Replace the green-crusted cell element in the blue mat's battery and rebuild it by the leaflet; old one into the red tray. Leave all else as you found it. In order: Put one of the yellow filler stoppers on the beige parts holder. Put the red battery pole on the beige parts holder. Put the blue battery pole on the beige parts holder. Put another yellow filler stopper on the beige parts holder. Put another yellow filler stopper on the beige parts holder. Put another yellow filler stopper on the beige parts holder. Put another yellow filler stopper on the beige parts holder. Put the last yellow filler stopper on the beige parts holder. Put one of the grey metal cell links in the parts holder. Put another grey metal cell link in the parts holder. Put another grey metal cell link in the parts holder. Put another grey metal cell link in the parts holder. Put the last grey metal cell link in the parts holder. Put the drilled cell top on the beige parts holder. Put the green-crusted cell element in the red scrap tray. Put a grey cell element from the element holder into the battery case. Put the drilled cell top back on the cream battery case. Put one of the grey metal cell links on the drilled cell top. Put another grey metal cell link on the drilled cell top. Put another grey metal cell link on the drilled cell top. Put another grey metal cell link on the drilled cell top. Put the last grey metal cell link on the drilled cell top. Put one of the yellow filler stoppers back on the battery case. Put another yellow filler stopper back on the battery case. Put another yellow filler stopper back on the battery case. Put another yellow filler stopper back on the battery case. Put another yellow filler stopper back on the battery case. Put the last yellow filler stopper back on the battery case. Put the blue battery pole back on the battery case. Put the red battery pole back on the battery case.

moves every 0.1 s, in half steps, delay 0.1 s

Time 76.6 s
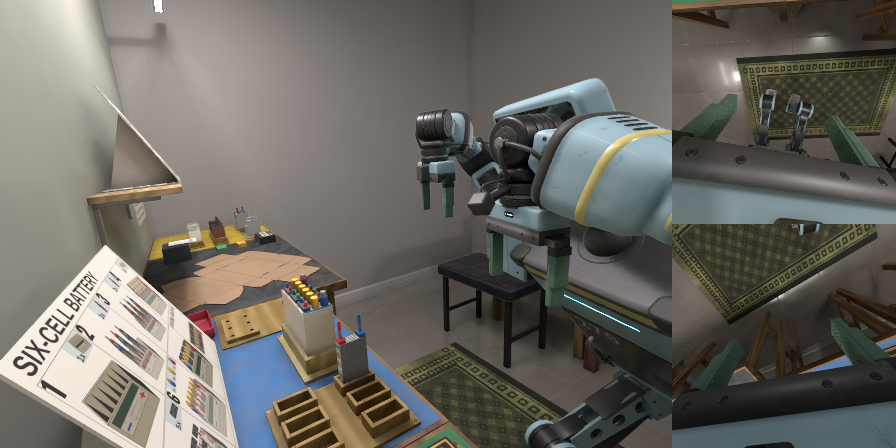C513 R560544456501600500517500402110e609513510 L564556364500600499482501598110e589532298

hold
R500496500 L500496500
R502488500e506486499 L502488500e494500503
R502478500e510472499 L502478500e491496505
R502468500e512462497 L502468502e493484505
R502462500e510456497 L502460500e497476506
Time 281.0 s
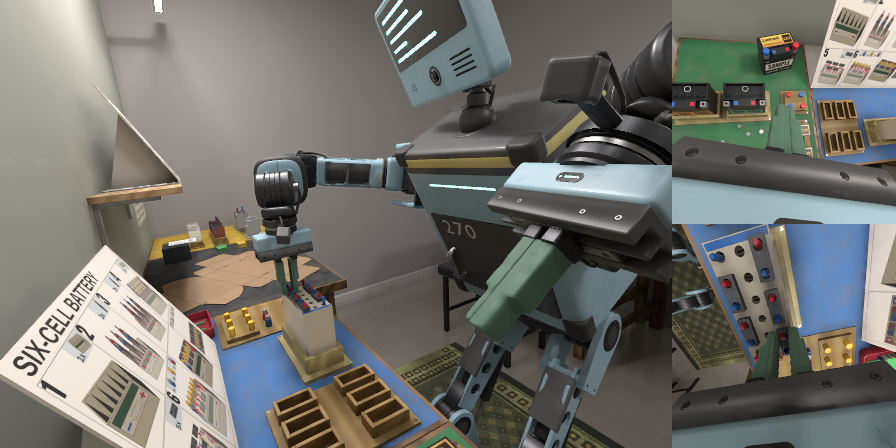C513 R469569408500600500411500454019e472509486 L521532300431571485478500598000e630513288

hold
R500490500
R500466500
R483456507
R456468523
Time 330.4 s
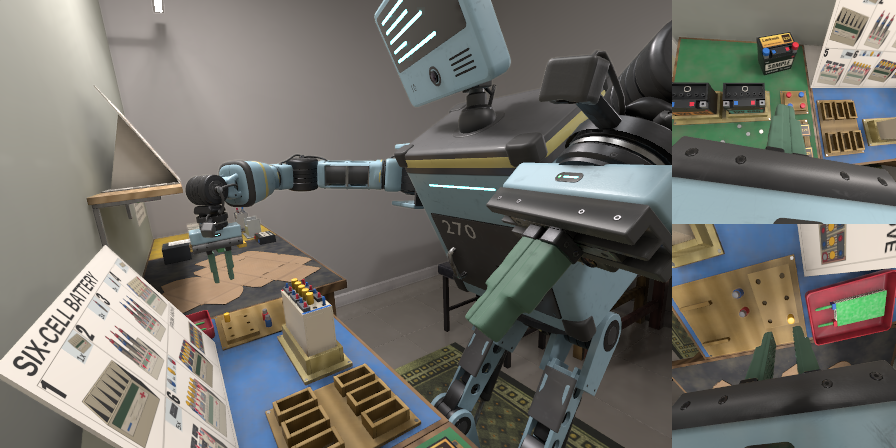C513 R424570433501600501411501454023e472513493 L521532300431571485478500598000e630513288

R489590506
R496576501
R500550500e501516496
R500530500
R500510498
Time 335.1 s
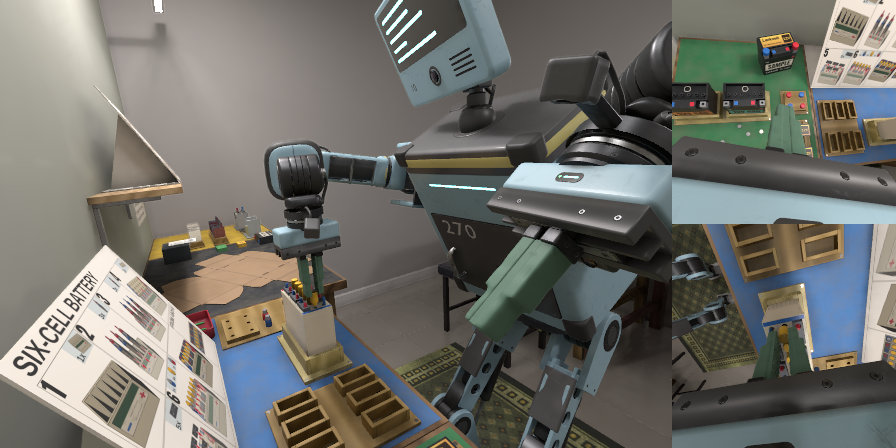C513 R483562389500600500411500454012e475503466 L521532300431571485478500598000e630513288

R500514500
R500510500
R500506500
hold
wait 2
R500502500500500500510
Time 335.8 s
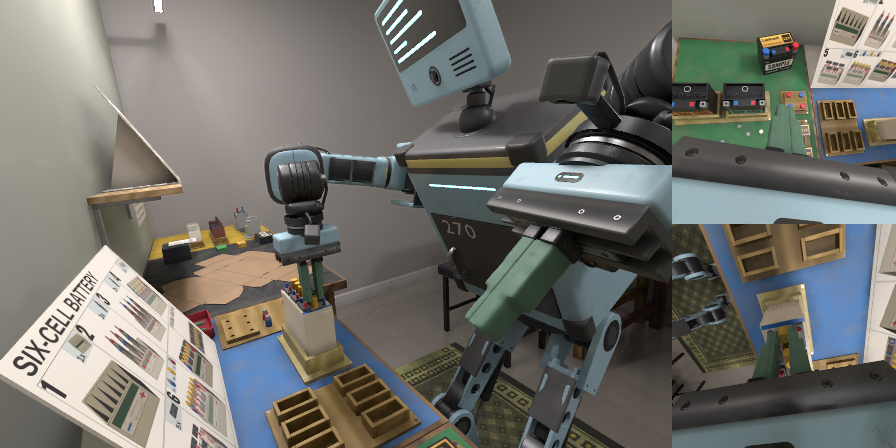C513 R483565389500600500411500454012e474505466 L521532300431571485478500598000e630513288

R500502500500500500507
hold
hold
R500498500
R500492500
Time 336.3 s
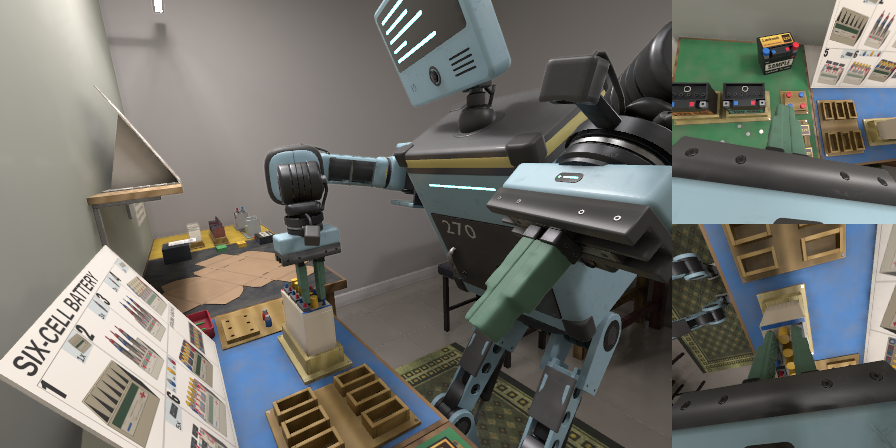C513 R483565389500600500411500454019e474505466 L521532300431571485478500598000e630513288

R500486500
R500488500
hold
hold
hold
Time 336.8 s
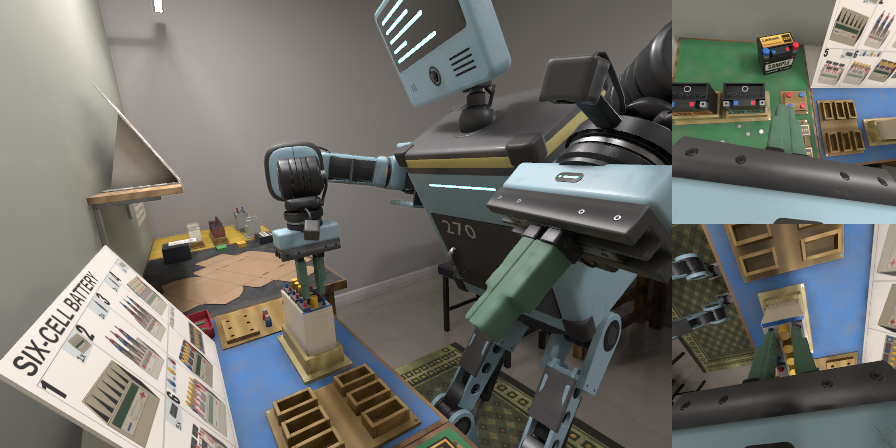C513 R483563389500600500411500454019e475504467 L521532300431571485478500598000e630513288

R500500500500500500481
hold
hold
hold
R500504500
R498512498
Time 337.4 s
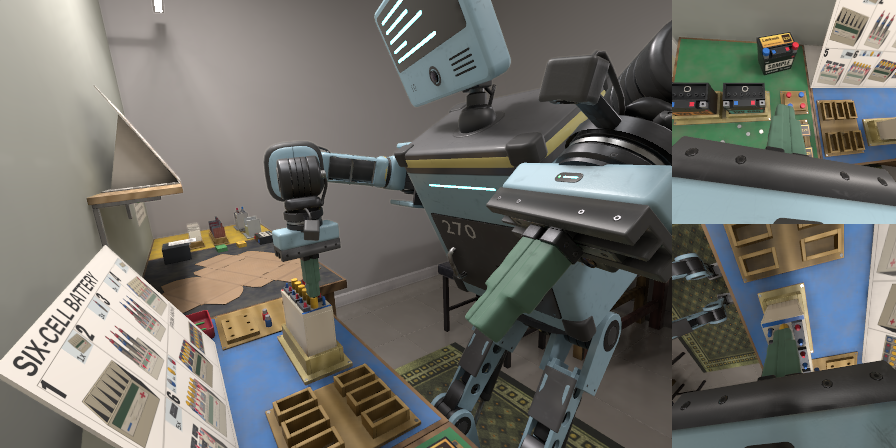C513 R483563389500600500411500454000e475504466 L521532300431571485478500598000e630513288

R498520498
R500524500
R500534500
R500542500
R500546500
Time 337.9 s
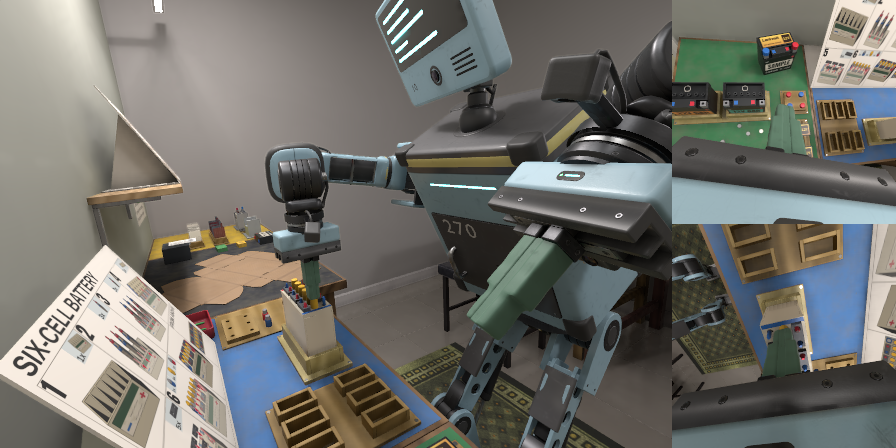C513 R483564389499600499411499454000e474505466 L522532301431571484478500598000e630513288

hold
R498534500
R498514500
R500506500
R500504500
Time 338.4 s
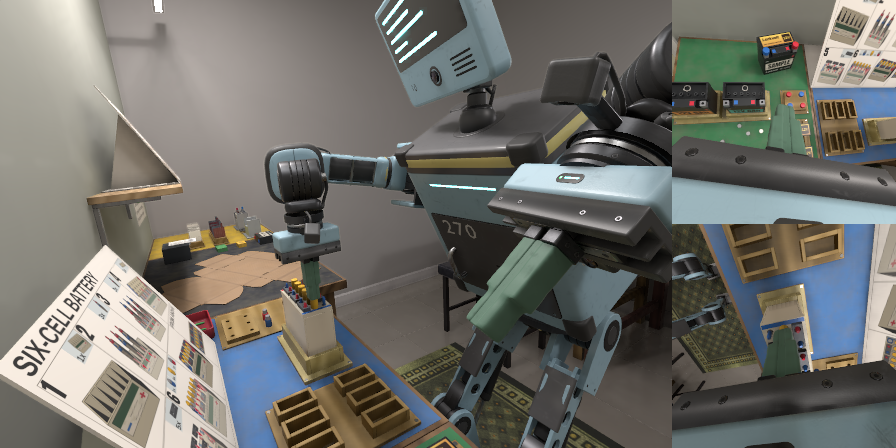C513 R483564389500600500411500454000e474505466 L521532300431571485478500598000e630513288

hold
hold
hold
R500498500500500500520
R495490503
R480484523500504500500
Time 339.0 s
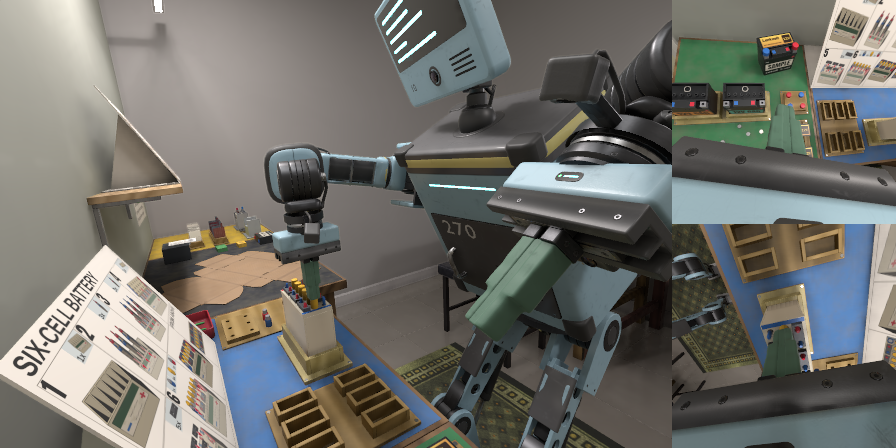C513 R483564389500600500411500454000e474505466 L521532300431571484478500598000e630513288

R464484547498510500500e494488552
R454490561498528500500
R451498563500548500500
R452502561502556500500
R452500561500558500500
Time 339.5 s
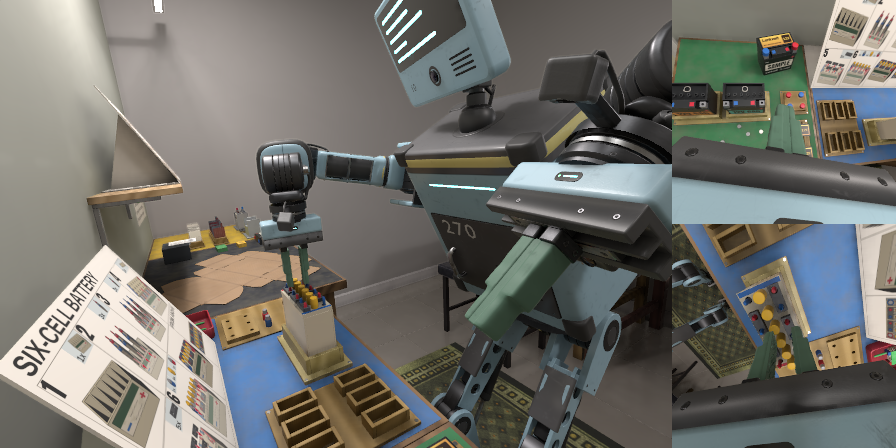C513 R474561401500600500404500473020e473503479 L521532300431571485478500598000e630513288

R452500561500558500500
R452502561500558500500
R452506561500558500500e506498550
R452512561500556500500
R454524557500556500500
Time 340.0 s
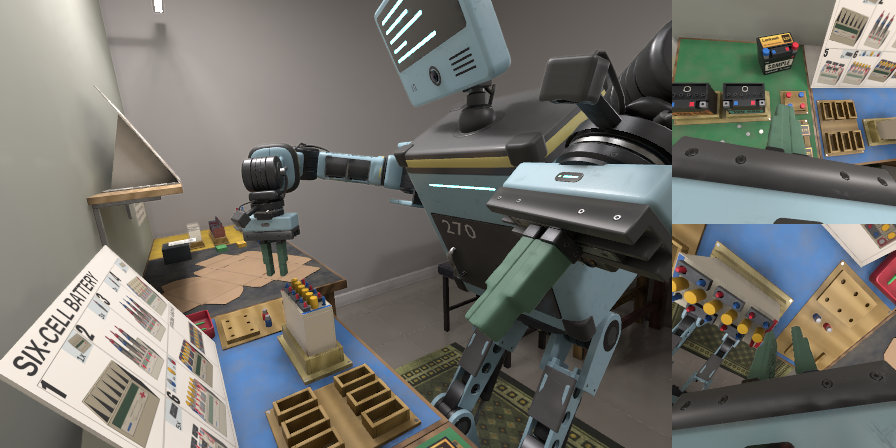C513 R460562417500600500404500527020e474503494 L521532300431571485478500598000e631513288

R461540552500558498500
R469554542500558500500
R475564530502556500500
R483572519502556500500
R490574511500554500500
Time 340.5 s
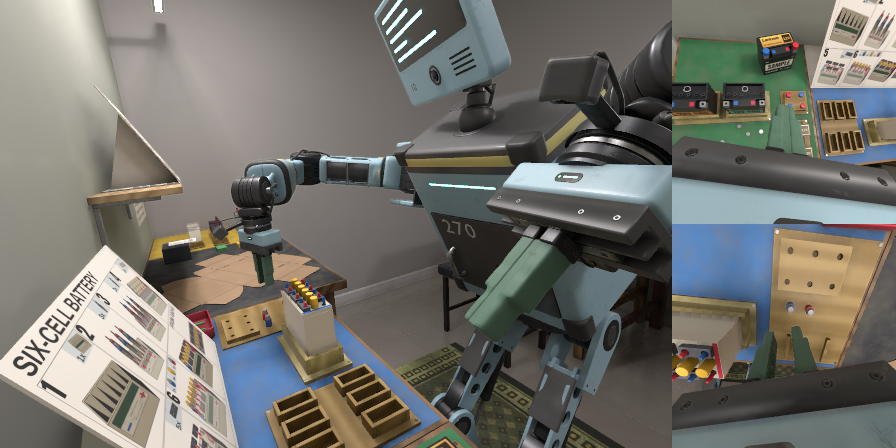C513 R450573430500600500432500573020e475509503 L521532300431571485478500598000e631512288

R495572505500536500500e496526497
R498562502500516500500e497516493
R500536500e498512498
hold
hold
